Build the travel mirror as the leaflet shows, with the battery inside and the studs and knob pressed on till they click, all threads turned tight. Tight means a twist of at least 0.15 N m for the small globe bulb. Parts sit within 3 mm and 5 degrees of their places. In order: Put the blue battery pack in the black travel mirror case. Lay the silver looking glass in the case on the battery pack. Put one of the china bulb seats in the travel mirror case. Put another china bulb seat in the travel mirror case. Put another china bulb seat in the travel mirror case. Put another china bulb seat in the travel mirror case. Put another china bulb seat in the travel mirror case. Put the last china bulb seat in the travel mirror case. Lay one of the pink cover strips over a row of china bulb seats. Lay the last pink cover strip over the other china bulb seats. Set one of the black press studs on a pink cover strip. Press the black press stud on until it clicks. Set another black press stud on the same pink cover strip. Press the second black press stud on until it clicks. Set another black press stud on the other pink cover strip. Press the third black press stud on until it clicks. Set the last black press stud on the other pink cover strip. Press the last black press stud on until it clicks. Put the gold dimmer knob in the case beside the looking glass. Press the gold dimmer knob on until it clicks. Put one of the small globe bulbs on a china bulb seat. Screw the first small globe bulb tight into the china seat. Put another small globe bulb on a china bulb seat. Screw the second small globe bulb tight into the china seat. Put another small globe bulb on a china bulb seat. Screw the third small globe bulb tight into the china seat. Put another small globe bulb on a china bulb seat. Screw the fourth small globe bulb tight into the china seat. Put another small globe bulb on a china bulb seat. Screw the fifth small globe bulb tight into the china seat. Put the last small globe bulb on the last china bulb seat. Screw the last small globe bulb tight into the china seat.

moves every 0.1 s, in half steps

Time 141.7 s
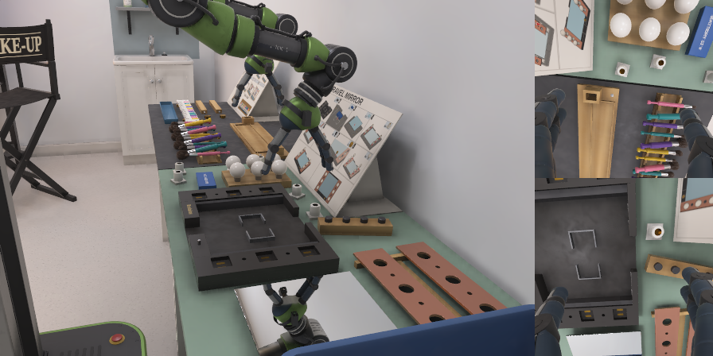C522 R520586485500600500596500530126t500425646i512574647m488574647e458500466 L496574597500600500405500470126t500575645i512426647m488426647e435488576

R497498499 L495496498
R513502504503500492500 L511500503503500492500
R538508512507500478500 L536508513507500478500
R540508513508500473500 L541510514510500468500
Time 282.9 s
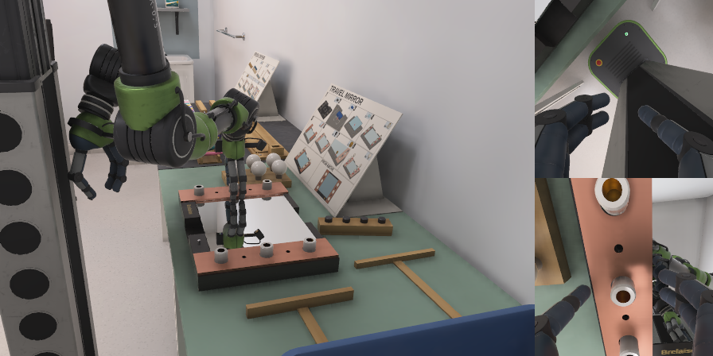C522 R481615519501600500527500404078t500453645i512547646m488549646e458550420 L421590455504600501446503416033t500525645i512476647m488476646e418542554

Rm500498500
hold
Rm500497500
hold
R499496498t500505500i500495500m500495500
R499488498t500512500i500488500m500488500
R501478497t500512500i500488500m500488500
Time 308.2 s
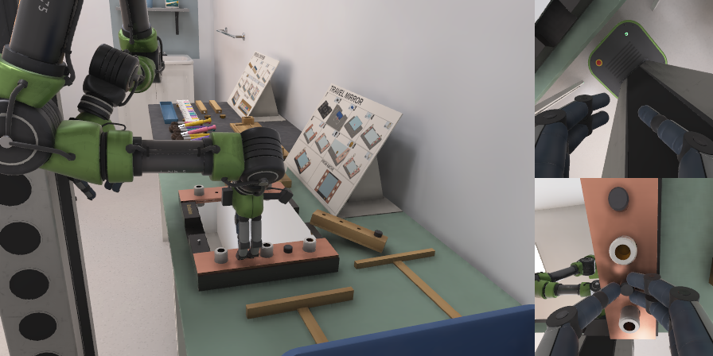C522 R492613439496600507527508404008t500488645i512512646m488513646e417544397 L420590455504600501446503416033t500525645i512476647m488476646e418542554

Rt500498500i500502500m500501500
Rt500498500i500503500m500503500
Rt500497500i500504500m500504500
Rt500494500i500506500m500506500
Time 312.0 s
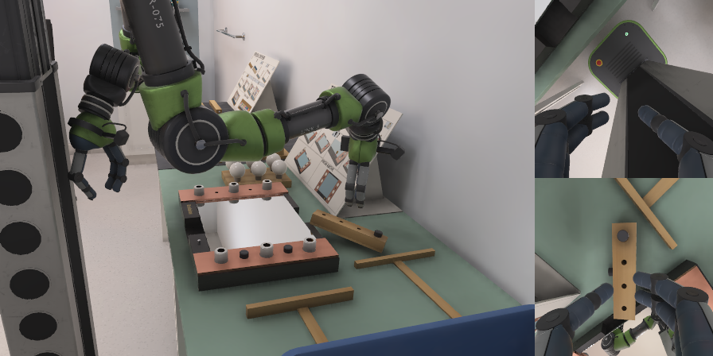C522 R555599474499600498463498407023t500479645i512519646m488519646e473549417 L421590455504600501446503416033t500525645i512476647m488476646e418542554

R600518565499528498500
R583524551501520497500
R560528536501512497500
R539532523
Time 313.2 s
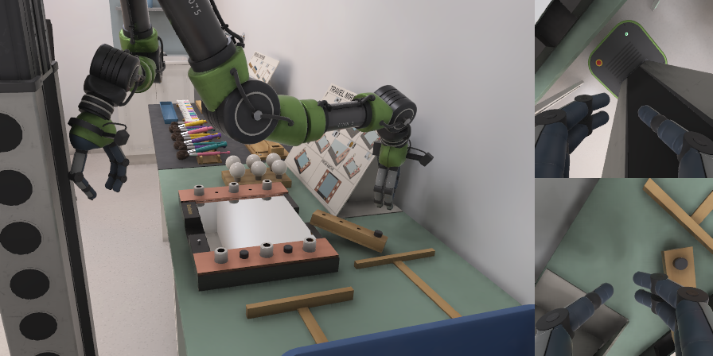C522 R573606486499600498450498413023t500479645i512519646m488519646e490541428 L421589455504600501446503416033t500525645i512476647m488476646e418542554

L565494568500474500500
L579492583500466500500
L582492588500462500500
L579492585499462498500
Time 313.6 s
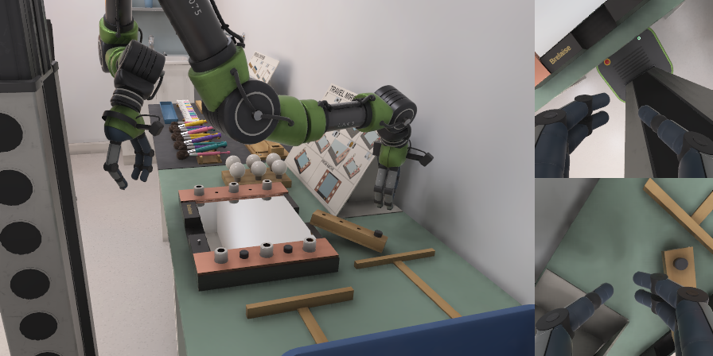C522 R573606486499600498450498413023t500479645i512519646m488519646e490541428 L434588468502600501462502408033t500525645i512476647m488476646e398535559

R499498498 L574494581499462498500
R501498497500502500500 L573492579501460497500
L575492578502458499500
L576492580502456499500
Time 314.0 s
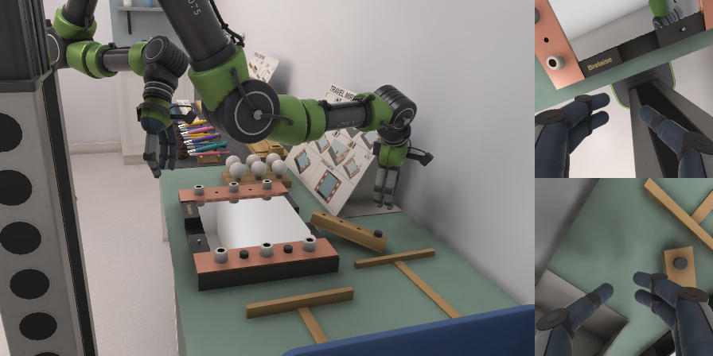C522 R573606486499600498449498414023t500479645i512519646m488519646e491541428 L446587482502600501484501401033t500525645i512476647m488476646e372532541

R499500498 L582492583502454499500
L585492589502450499500
L592492598500444500500
L600492608500436500500
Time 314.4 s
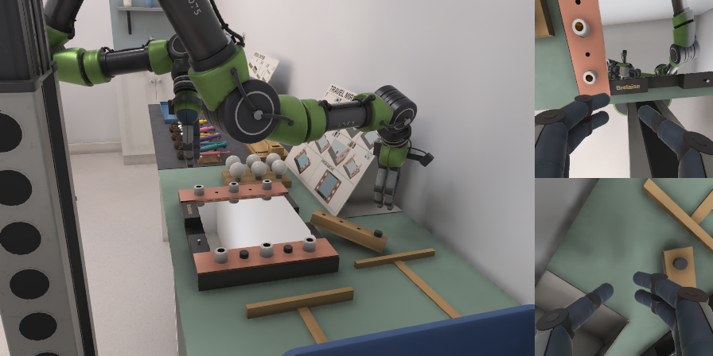C522 R573606486499600497449498414023t500479645i512519646m488519646e491541428 L461586497502600501513501401033t500525645i512476647m488476646e371536511

L605492619500430500500
L606492625502428499500
L602494630502426499500
L596496632503426501500
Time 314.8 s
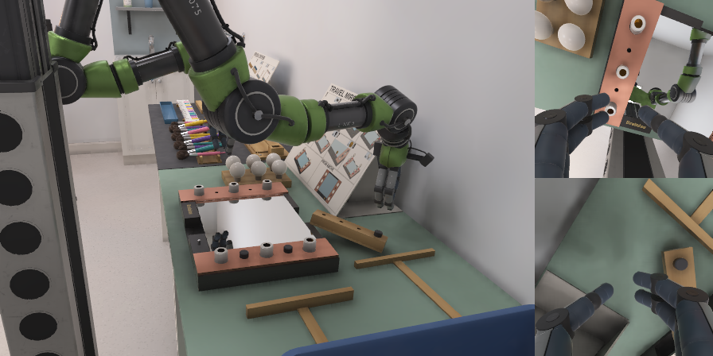C522 R573606486499600498449498414023t500479645i512519646m488519646e491541428 L478585517501600501552500414033t500525645i512476647m488476646e390545498

L589498636500426500500
R497498499 L585500641500428500500
L578502644500430500500
L572506647500432500500
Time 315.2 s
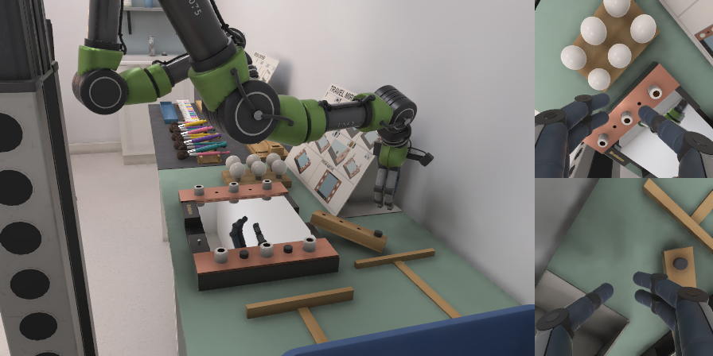C522 R573606486499600497449498414023t500479645i512519646m488519646e490541428 L493585541500600500583500444033t500525645i512476647m488476646e409550503

L566508648502436499500
L563510650502438499500
L555510645503444501500
L551508636503450501500
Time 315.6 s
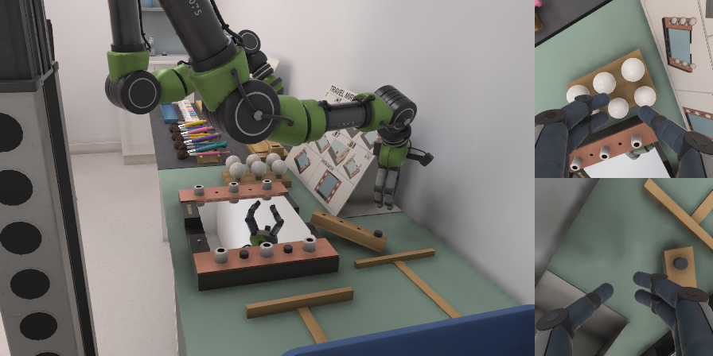C522 R573606486499600497449498414023t500479645i512519646m488519646e490541428 L504587566500600499597500477033t500525645i512476647m488476646e424552514

L544508619502458499500
L539506604502466499500
L533504584502474499500
L525502566502480499500
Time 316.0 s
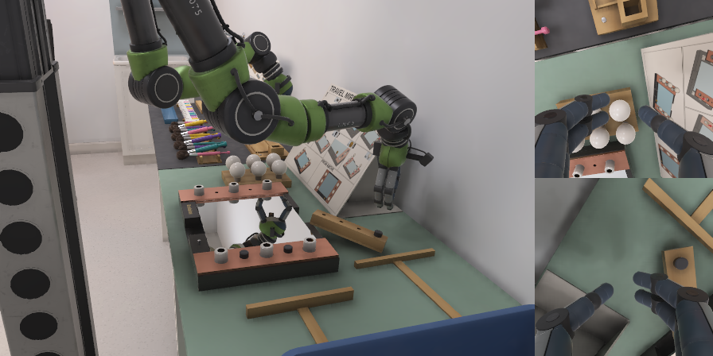C522 R573606486499600497449497414023t500479645i512519646m488519646e490541428 L510589585500600499600500498033t500525645i512476647m488476646e434550524

L516502544
L508500523502494499500
hold
hold
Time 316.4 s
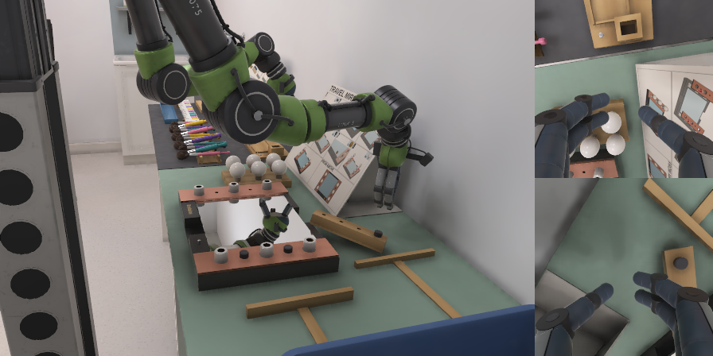C522 R573606486499600497449497414023t500479645i512519646m488519646e490541428 L512589591500600499600500504033t500525645i512476647m488476646e437549528

hold
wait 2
L500498496
hold
hold
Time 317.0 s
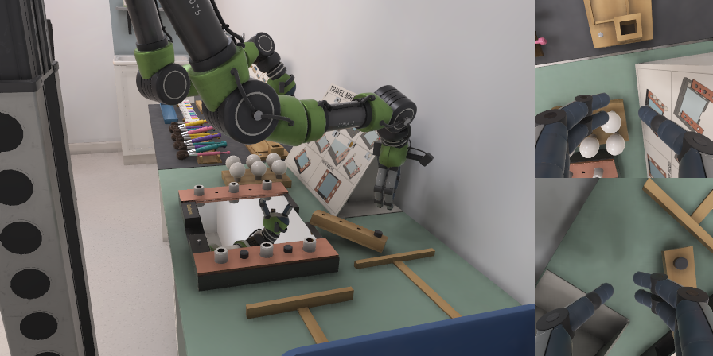C522 R573606486499600497449497414023t500479645i512519646m488519646e490541428 L513589591500600500600500504033t500525645i512476647m488476646e437549528

hold
R496474497502498499500t500499500i500501500m500501500
R494448497502496499500
R491426496504494498500
R488422495504492500500
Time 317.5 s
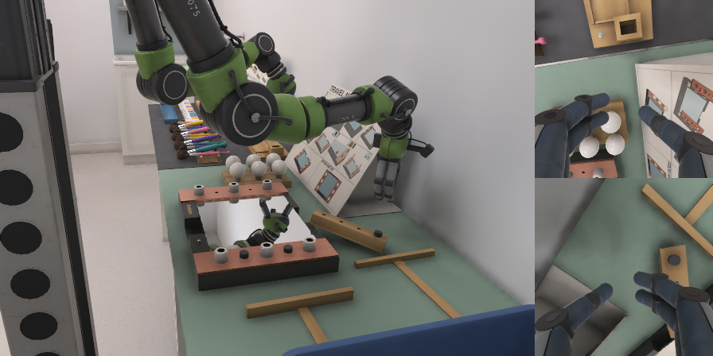C522 R572600486500600498451499413024t500479645i512520646m488520646e489542427 L513589591500600500600500504033t500525645i512476647m488476646e437549528

R489432497
R491446496503496501500
R495466498
R496482497500498500500
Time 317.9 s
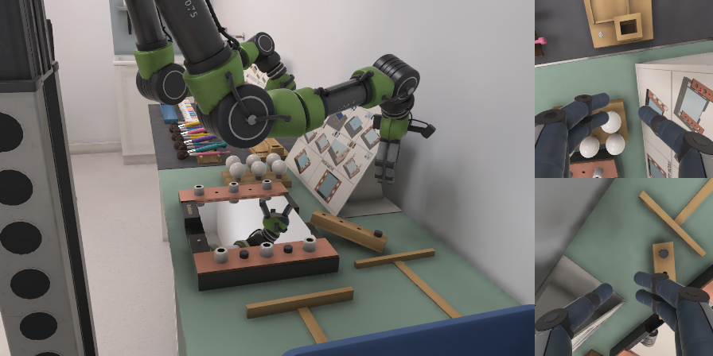C522 R571590486500600500453500412024t500478645i512520646m488520646e488543427 L513589591500600500600500504033t500525645i512476647m488476646e437549528

hold
hold
R499498498
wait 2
R476500485i500501500
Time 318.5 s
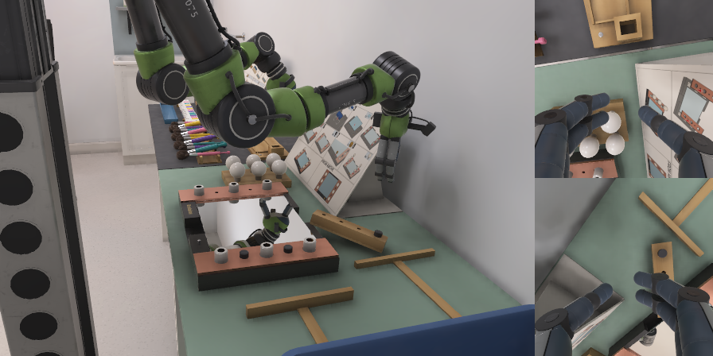C522 R571589486500600500454500411024t500478645i512520646m488520646e488543427 L513589591500600500600500504033t500525645i512476647m488476646e437549528

R455500474
R442500467500502500500
R447498471
R465498480
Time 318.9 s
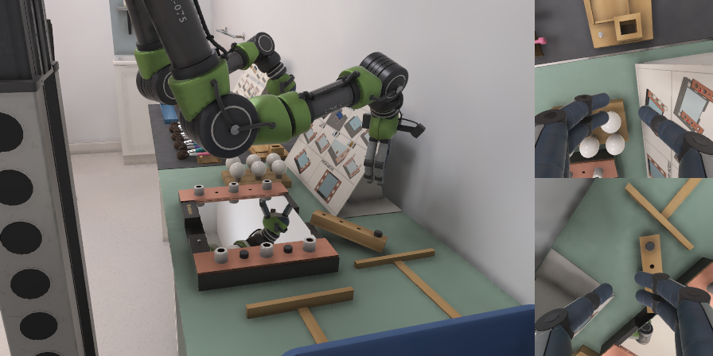C522 R563589481500600500453500412025t500478645i512521646m488520646e481546422 L513589591500600500600500504033t500525645i512476647m488476646e437549528

L499498498
R495500496
hold
hold
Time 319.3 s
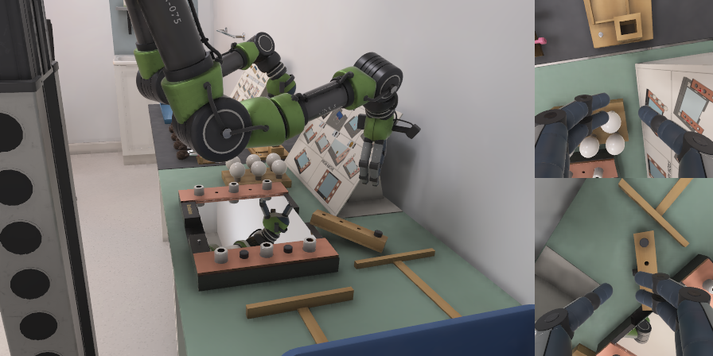C522 R561589480500600500453500412025t500478645i512521646m488520646e479547422 L513589591500600500600500504033t500525645i512476647m488476646e437549528

hold
hold
hold
R498498496
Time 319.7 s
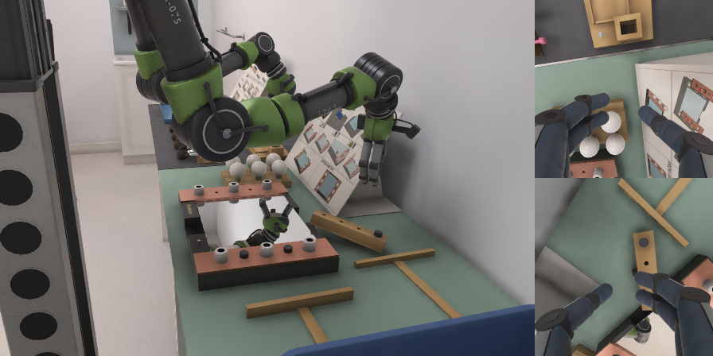C522 R561589480500600500453500412025t500478645i512521646m488520646e479547421 L513589591500600500600500504033t500525645i512476647m488476646e437549528

hold
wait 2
R498496470500504500500t500499500m500501500
R500492439500510500500
R501486402500516500500
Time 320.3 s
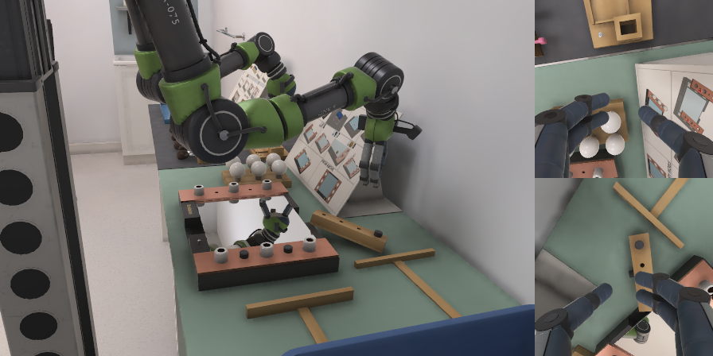C522 R561589476500600500451500413026t500478645i512521646m488521646e478547420 L513589591500600500600500504033t500525645i512476647m488476646e437549528

R504482378500524500500
R503482359500530500500
R503484345500536500500
R503488338500540500500
